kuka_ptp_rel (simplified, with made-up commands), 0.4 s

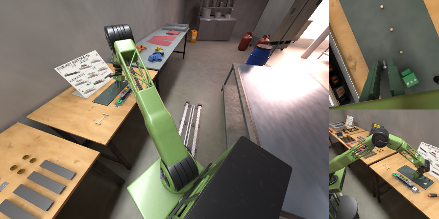R joints 13 54 77 20 62 -134, 970 -129 11, -12 34 -93, 94 34 0, 17. Torso joints 556. Base. Camera -2 141 676, 50 -46 -74, -68 -74 0

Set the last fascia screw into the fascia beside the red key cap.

PTP_REL {A1 3.64, A2 5.79, A3 -7.69, A4 13.43, A5 19.26, A6 -5.79}
